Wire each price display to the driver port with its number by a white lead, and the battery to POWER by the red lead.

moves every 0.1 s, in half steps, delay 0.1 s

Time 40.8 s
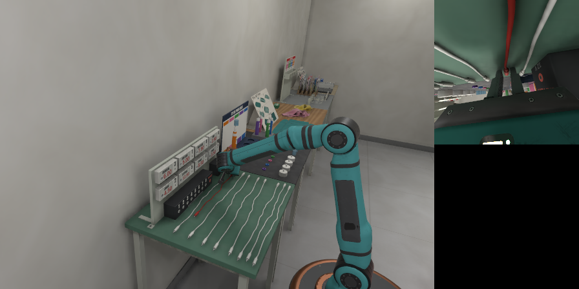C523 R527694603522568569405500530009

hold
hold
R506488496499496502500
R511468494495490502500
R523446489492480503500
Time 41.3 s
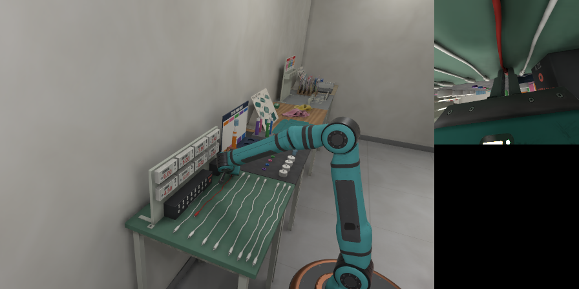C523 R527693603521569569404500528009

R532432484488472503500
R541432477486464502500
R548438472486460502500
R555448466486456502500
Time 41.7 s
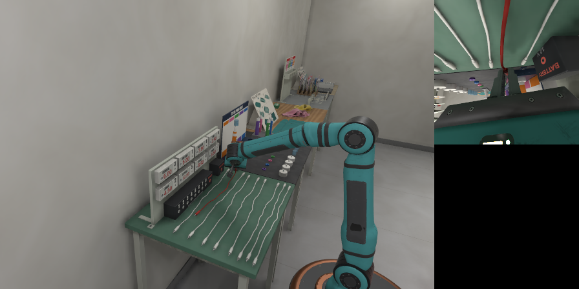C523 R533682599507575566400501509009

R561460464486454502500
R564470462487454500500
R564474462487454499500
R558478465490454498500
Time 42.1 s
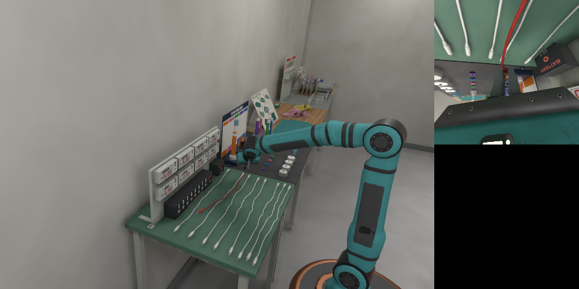C523 R544677593489580559402500482009

R549482470490454498500
R530490479492454498500
R509498491496452498500
R483508503500452500500
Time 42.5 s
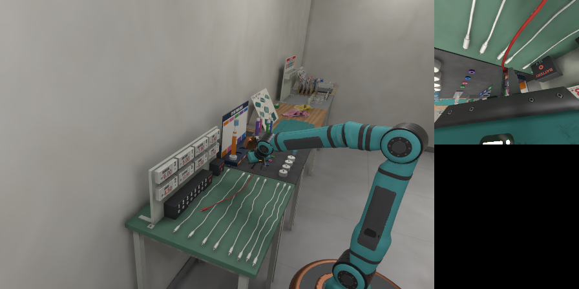C523 R550675589475583550410500455009

R460516515504452502500
R443522522506454505500
R437524526509454509500
R435526525510456511500
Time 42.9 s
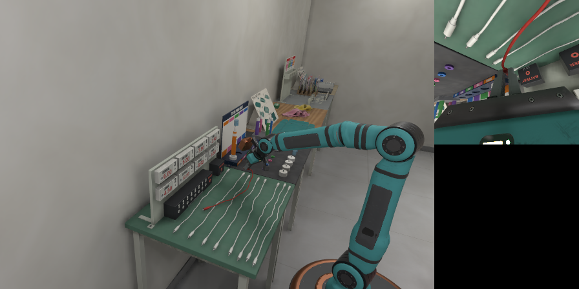C523 R541679593460581543426500432009

R438522524511456514500
R441522523512460517500
R445518523512464517500
R447518524510468516500
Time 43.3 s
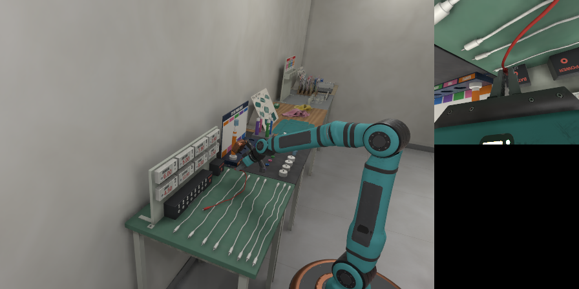C523 R531683597444574537445499417009

R448518522509474513500
R450518521506480511500
R457516517
R470510512503494504500
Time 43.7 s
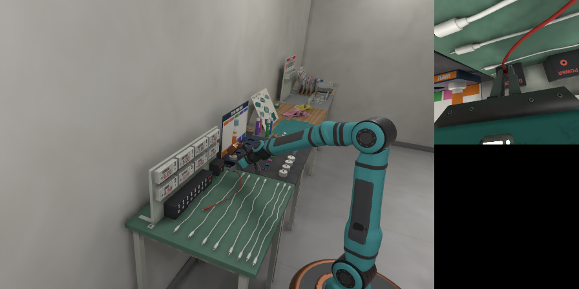C523 R522687601435569532456499410009

R484504506
hold
hold
hold
R493498501500502500500
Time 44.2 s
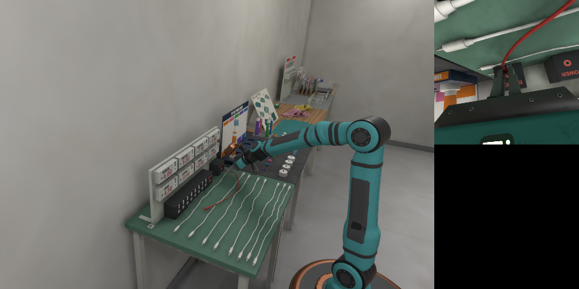C523 R520688602434568532457500410009

R487498505500504500500
R484498506
R489498506
R489498504
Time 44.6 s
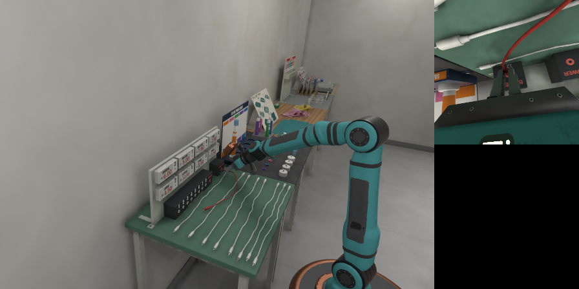C523 R518688603435568533455500410009

R489498504
R484496506
R481496509
R475496511
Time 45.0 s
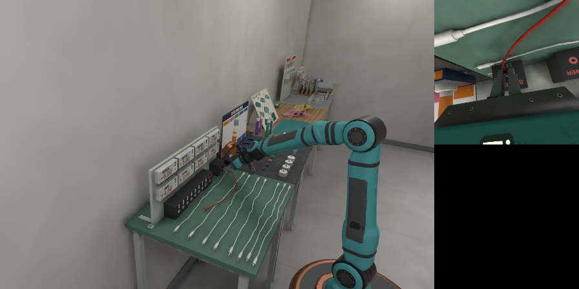C523 R516688604435569532455500410009

R473496511
hold
R481496509
R489496504
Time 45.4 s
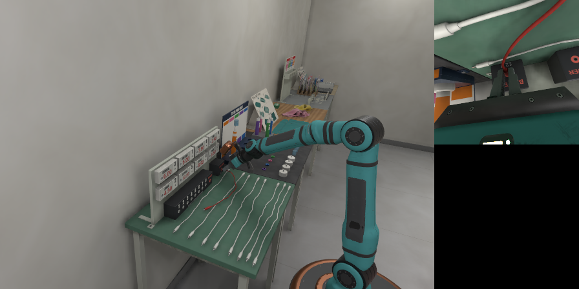C523 R515688605436570531456500410009

R500496500
R502496496
R502496496
hold
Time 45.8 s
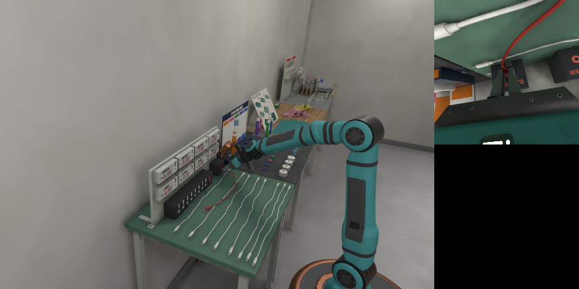C523 R515688605435569532455500411009

hold
R499496497499500502515
hold
R501496498
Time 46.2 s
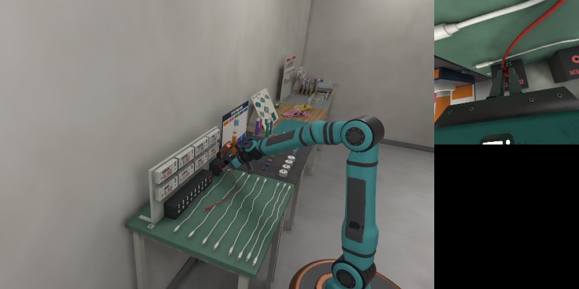C523 R515688605435569533455500411022

hold
R510488493500498500500
R519472487500494500500
R524458467500486500500
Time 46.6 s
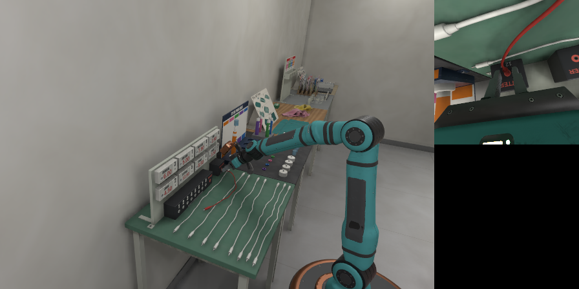C523 R515688605435569532455499411024

R521450441502478501500
R507458415500468500500
R489468396500460500500
R474482386500456500500
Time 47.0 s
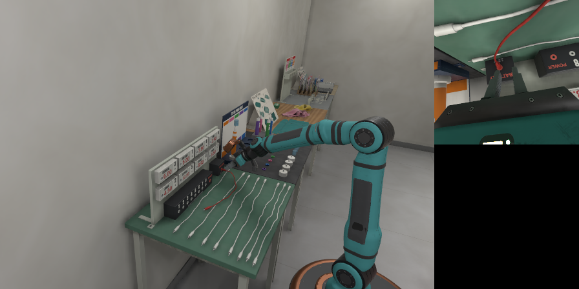C523 R518680594431568523469500405024

R464490379500454500500
R460494378500454500500
R458496377499454502500
R458496377499454502500
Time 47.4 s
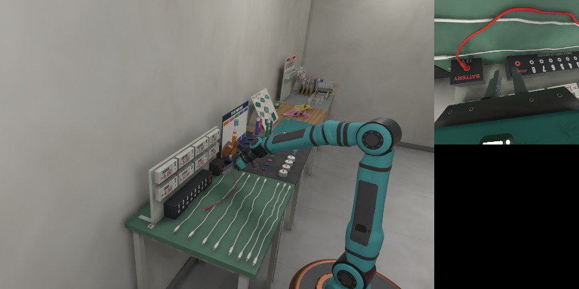C523 R512678574427569504495500400024

R458496377497454501500
R460494378498454499500
R460494378498454499500
R459494379499454502500
